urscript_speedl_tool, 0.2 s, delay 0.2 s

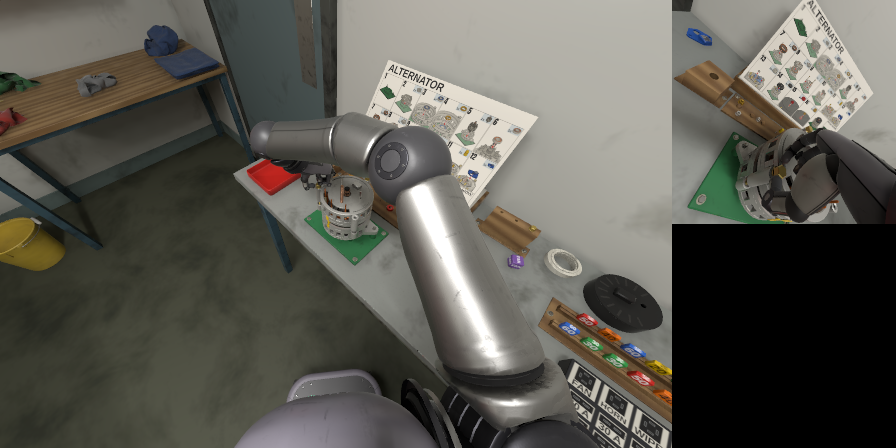R -43 459 449, 0 100 0, 91 0 40, 11, tips 14 22 91, 16 54 92, 6 37 55, -9 35 49. Base. Head -6 54. Camera 613, 0 81 58, 100 0 0

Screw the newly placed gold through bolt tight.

speedl(in_tool([0.006, 0.001, 0.002, 0.00, 0.00, -1.82]), a=5)
rq_move(226)
set_thumb([0.000, 0.000, 0.000])
set_index([0.000, 0.000, 0.000])
set_middle([0.000, 0.005, 0.005])
set_ring([0.000, -0.004, 0.009])
set_base([0.000, 0.000, 0.00])
set_head([0.00, 0.00])
